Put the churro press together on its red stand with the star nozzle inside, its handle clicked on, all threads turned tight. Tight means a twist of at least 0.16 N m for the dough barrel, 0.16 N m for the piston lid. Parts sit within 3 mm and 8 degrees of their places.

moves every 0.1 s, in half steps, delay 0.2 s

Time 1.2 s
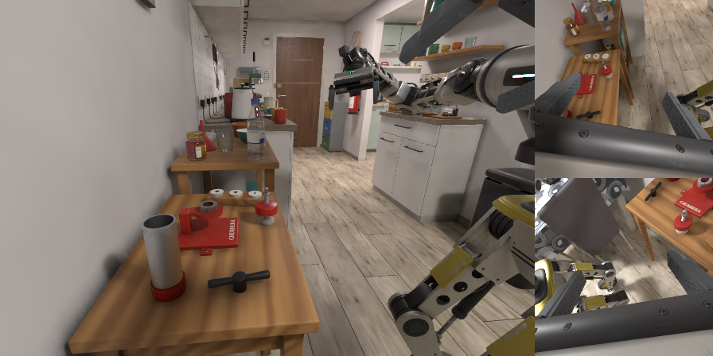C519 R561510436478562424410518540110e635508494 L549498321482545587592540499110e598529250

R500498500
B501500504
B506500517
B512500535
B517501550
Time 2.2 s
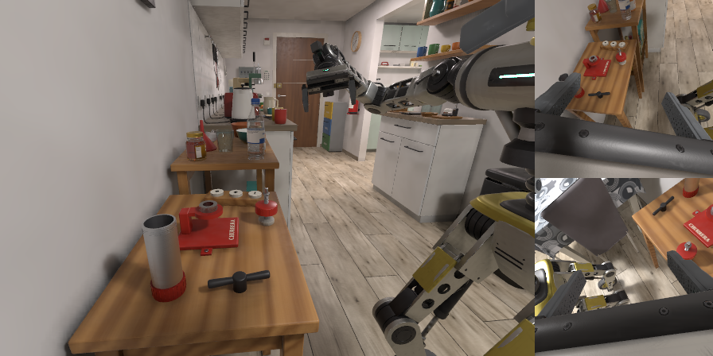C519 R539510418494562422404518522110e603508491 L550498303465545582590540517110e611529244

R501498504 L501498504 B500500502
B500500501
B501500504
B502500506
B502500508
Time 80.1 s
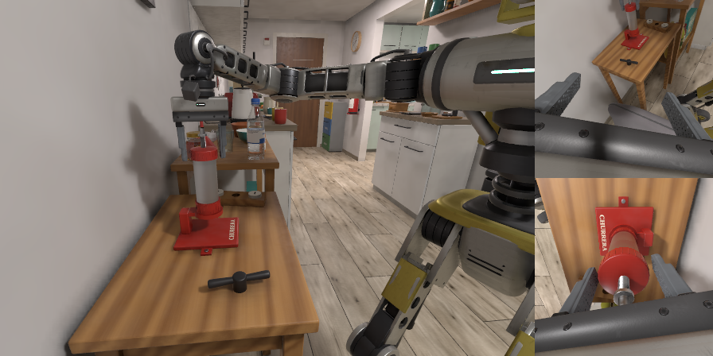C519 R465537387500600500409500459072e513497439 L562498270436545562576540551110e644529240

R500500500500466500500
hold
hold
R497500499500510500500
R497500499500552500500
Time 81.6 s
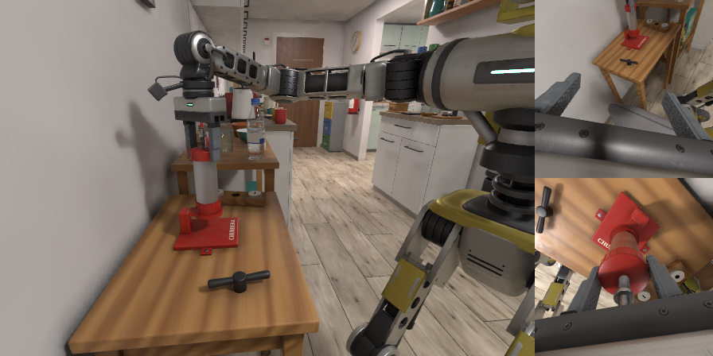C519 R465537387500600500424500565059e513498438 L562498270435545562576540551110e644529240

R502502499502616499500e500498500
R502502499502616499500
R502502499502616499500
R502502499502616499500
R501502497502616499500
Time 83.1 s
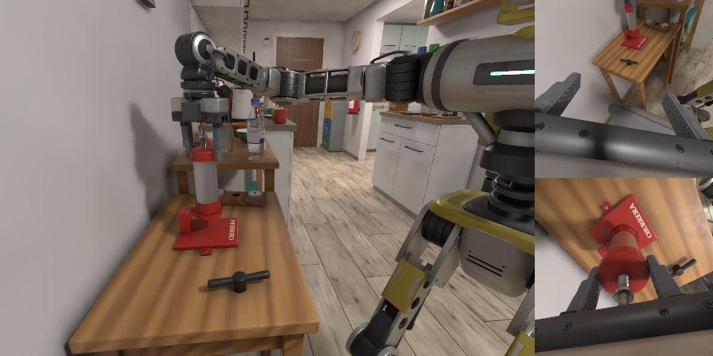C519 R465537387500600500596500472059e513499438 L563498271435545562576540551110e643529240

hold
R500500500500504500526
hold
hold
R500500500500500500500
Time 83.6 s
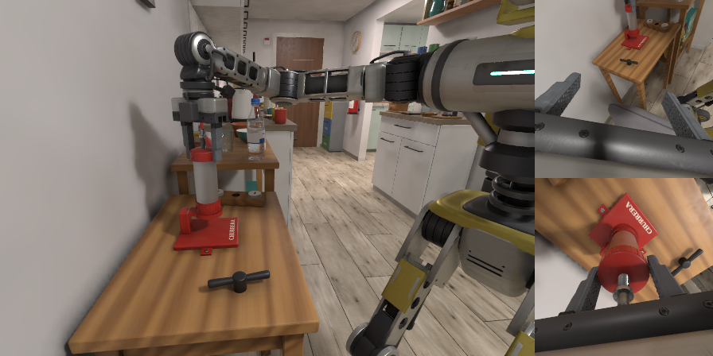C519 R465537387500600500591500458076e513499438 L562498270436545562576540551110e643529240

R500496500500496500500
R500480500499484503500
R500456500498470507492
R498430501499452509500
R500422496500438511495
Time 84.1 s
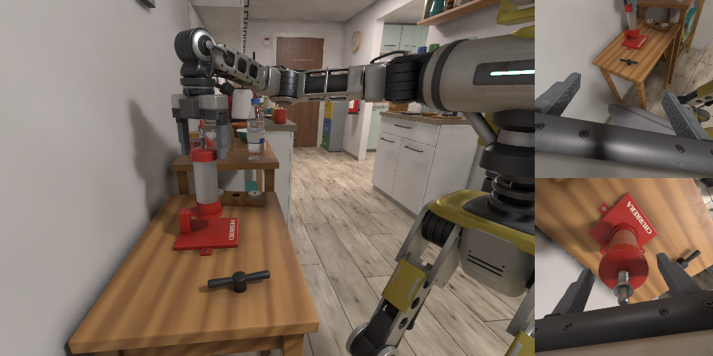C519 R465536387499600500592500461085e513498438 L562498270436545562576540551110e643529240

R511454479501428515500
R525502458504422516497
R535544446506422517500
R540568437508422516496
R544578436511422517500
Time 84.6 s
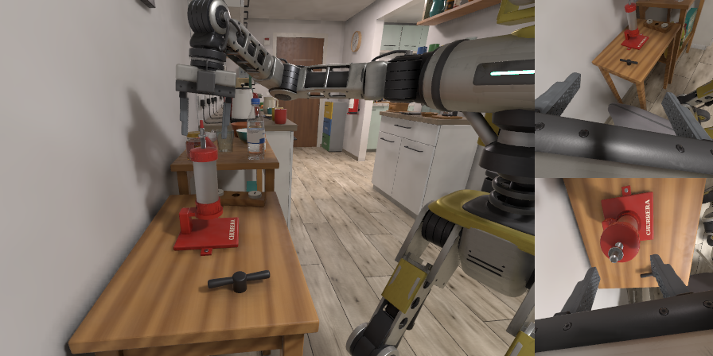C519 R468525381487599497596513525069e513495439 L562498270436545562576540551110e643529240

R545578433511424517496e496518491
R545578433513424517500e494520483
R543576434515424518497
R544578436518426519500
R543576434518428519496
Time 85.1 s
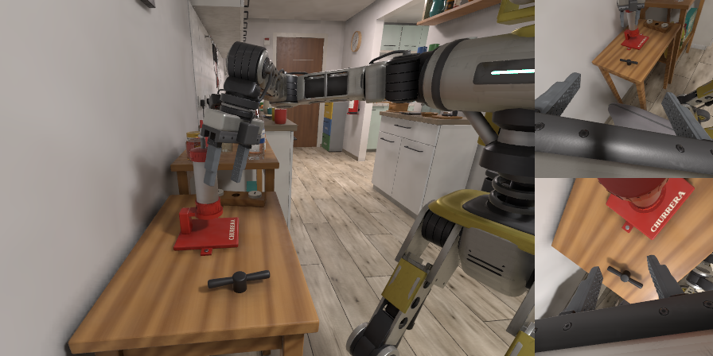C519 R480545364475597494552519583058e513501437 L562498270435545562576540551110e644529240

R544574436521428520500
R542570441521432520500
R533556451517446515500
R523540465512464510500
R512520482507482506500
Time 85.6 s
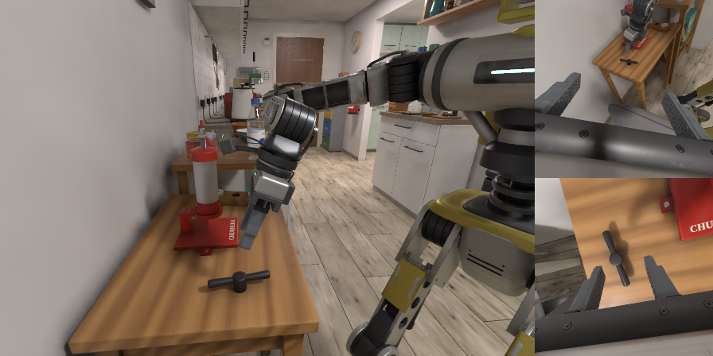C519 R491565347463592491488505599054e509510425 L562498270436545562576540551110e644529240

hold
hold
hold
R489522498
R479546495e502512493
R474558495e503516490
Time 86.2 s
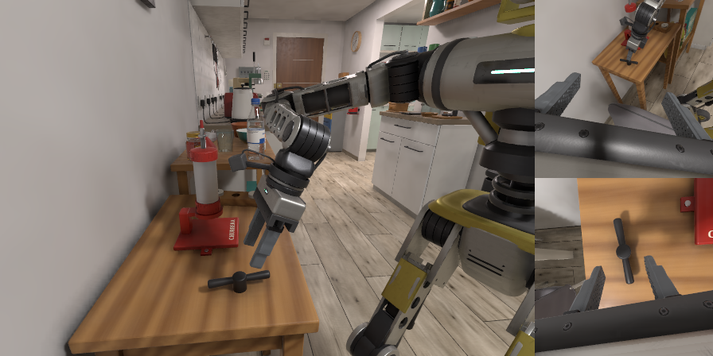C519 R494569344460591490476500597054e509512421 L562498270435545562576540551110e644529240

R474556495e503518490
R481544495
R488528496
R495512498
hold
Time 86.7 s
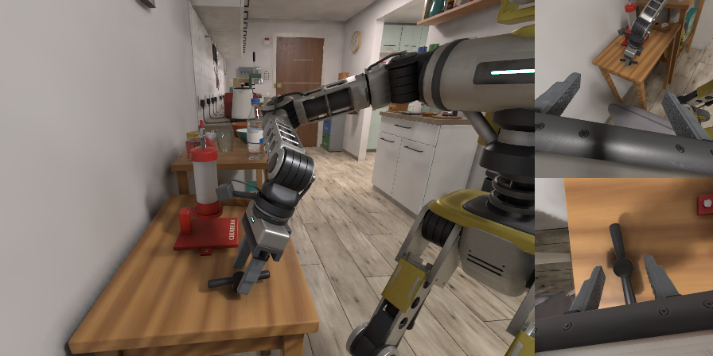C519 R488581343460591491476500597054e509517418 L562498270435545562576540551110e644529240

hold
R500500500500500500464
hold
hold
hold
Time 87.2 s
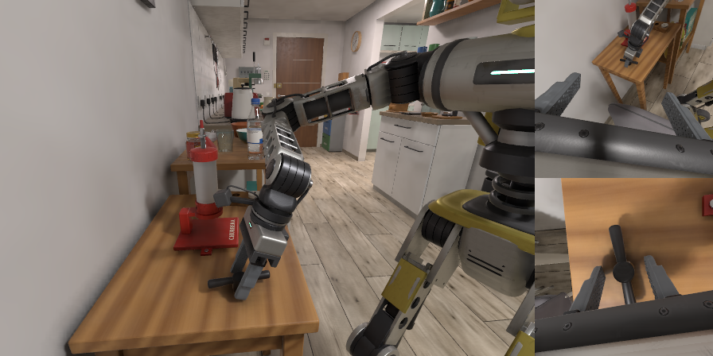C519 R487583342460591490476500597049e509517418 L562498270435545562576540551110e644529240

hold
R500500500500500500492
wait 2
R500480500
R499456503
R495426510
R492408523500502500500
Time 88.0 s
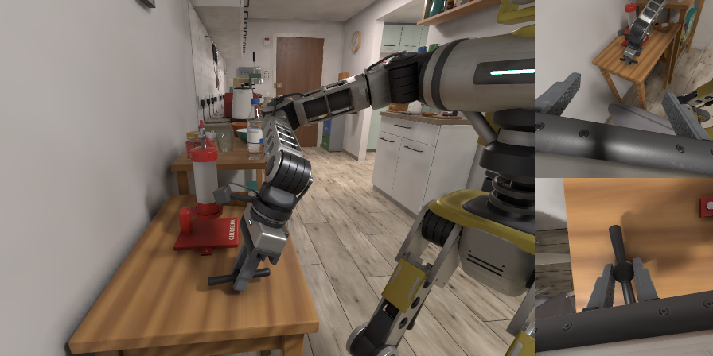C519 R487581342460591490476500597025e509517418 L562498270436545562576540551110e644529240

R485402540500504500500
R479406557500504500500
R476408565500506500500e513448561
R476408567502506499500
R476406565502506499500
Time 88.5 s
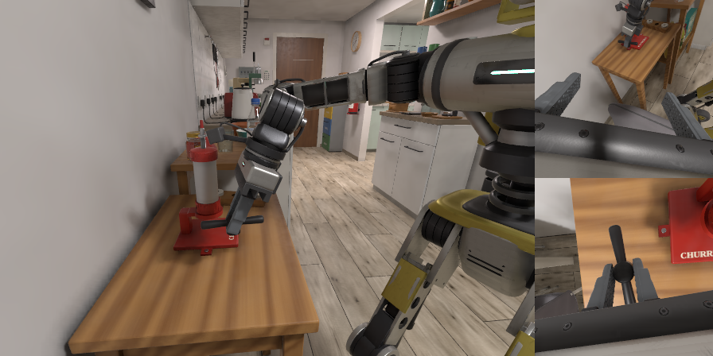C519 R483557352460591491479501598025e509507428 L562498270436545562576540551110e644529240

R476408565
R476408565500504500500
R476408565500506500500
R476408565500506500500
R476414561500504500500
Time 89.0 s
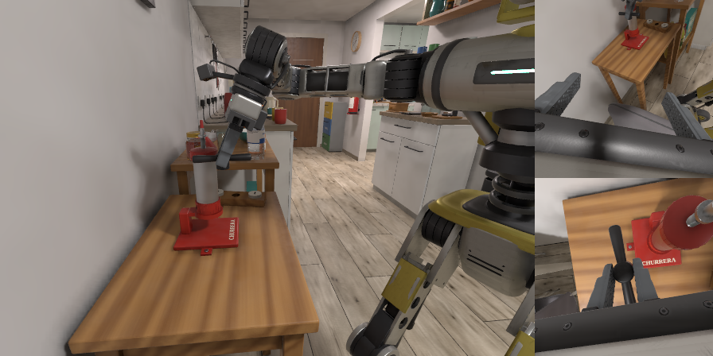C519 R478534368460591493482500598025e515496442 L562498270436545562576540551110e644529240

R483430550502504499500
R487450537
R493472520500502500500
hold
hold
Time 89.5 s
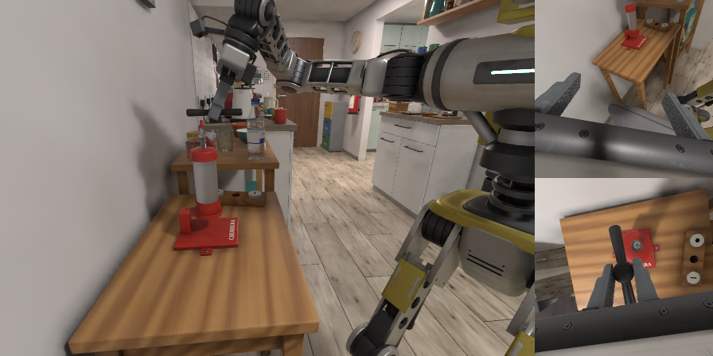C519 R473514383460591495486500599025e519490448 L562498270435545562576540551110e644529240

hold
hold
R485502506
R471504513
R462510517
R462514517
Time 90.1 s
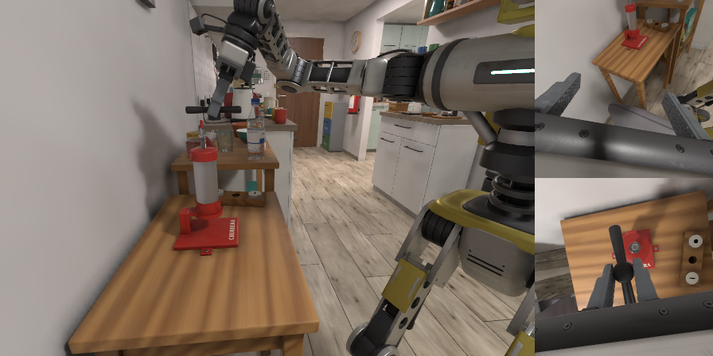C519 R471512384460591494487500599025e520490448 L562498270435545562576540551110e644529240

R476522511
R491528505
R498528501
R500524500
R500520500
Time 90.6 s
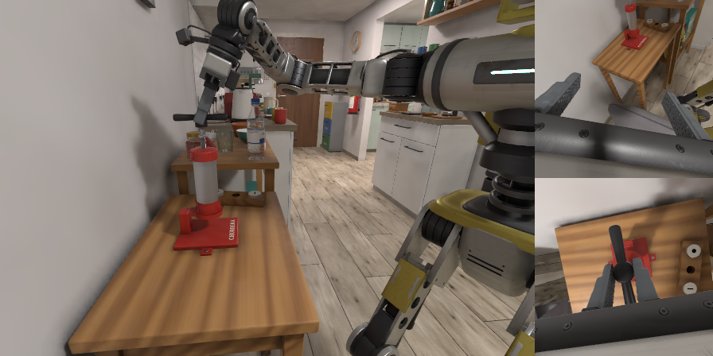C519 R464517387460591494487500599025e520492449 L562498270435545562576540551110e644529240

hold
R500502500
hold
R500504500
R500512500
R500520500
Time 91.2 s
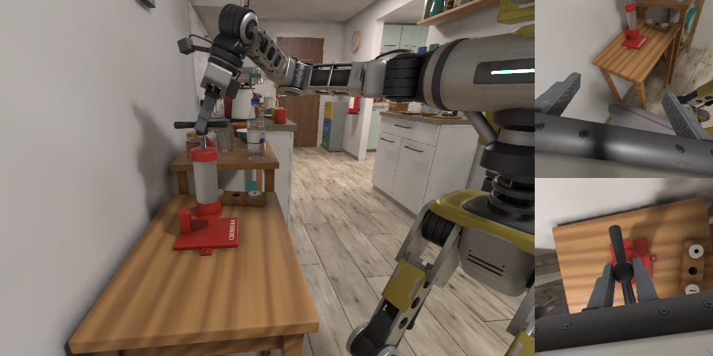C519 R464520387459591494487500599025e521492450 L562498270435545562576540551110e644529240

R500530500
R500538500
R499538498
hold
hold
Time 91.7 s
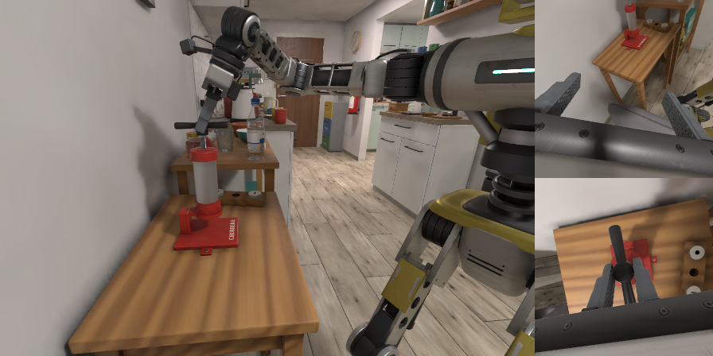C519 R464521387457590494487501599025e521493451 L563498270435545562576540551110e644529240

hold
R499522498
R499514498
R499504498e499492496
R499496498
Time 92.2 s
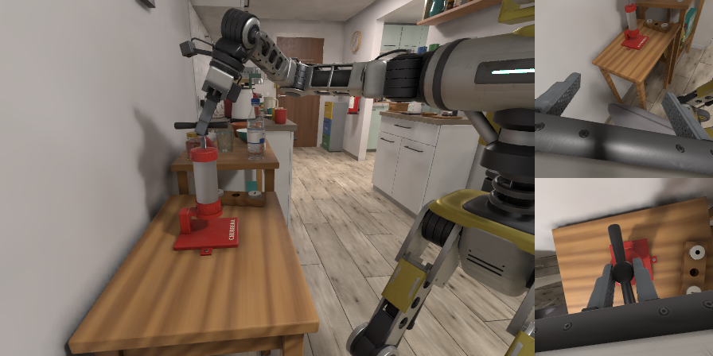C519 R464522387458590494487500599025e521493450 L563498271435545562576540551110e644529240

R499494498
hold
hold
R500500500
hold
hold
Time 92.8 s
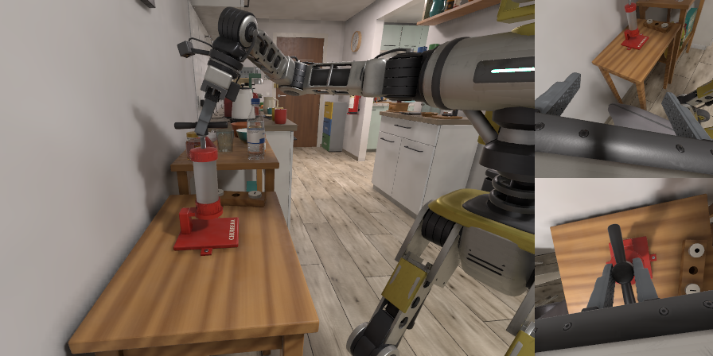C519 R464522387460591494487500599025e521492450 L562498271436545562576540551110e644529240

hold
R500500500500500500527
hold
hold
hold
R500492500
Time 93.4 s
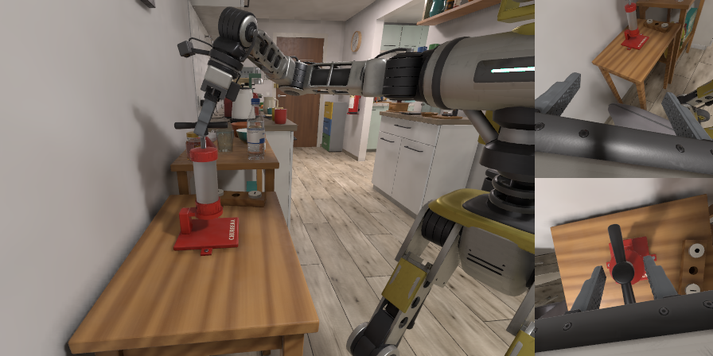C519 R464522387460591494487500599052e521492450 L562498270435545562576540551110e644529240

R500470500
R509446501500500500517
R531428503
R557424508500500500536
R582436511
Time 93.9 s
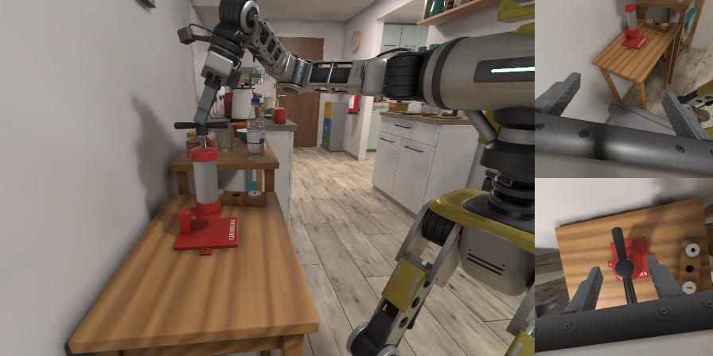C519 R466514388460591494487500599069e520491449 L562498270436545562576540551110e644529240

R589454513500500500514
R573468511
R548482507
R523492504
hold
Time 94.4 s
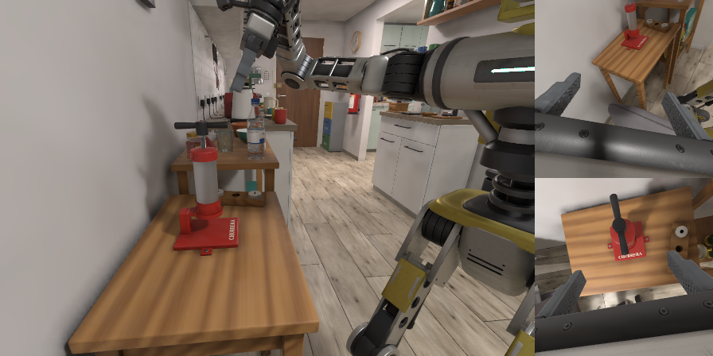C519 R485500390459591494487500599110e524487453 L563498271436545562576540551110e644529240

hold
hold
hold
hold
hold
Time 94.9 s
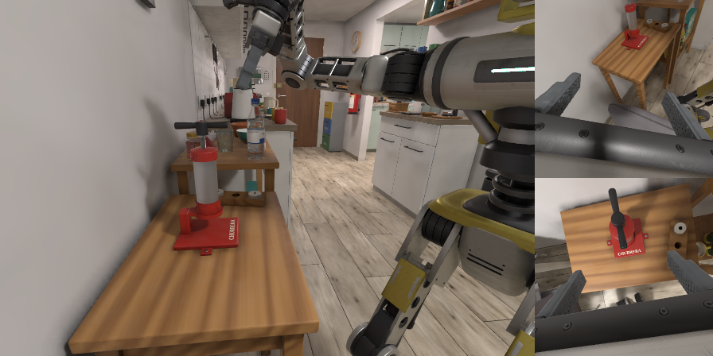C519 R486499390460591494487500599110e524487453 L562498270436545562576540551110e644529240

hold
hold
hold
hold
hold
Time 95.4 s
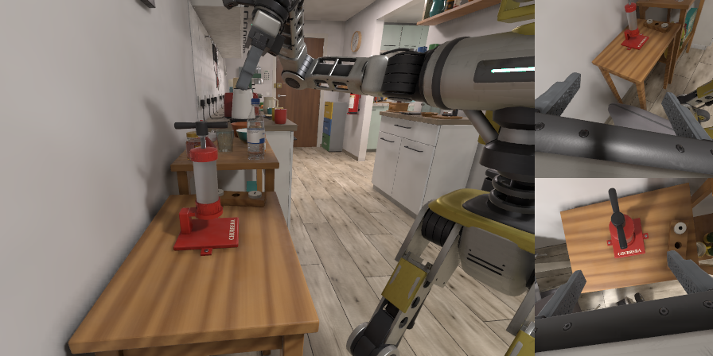C519 R486499390460591494487500599110e524487453 L562498270436545562576540551110e644529240

done
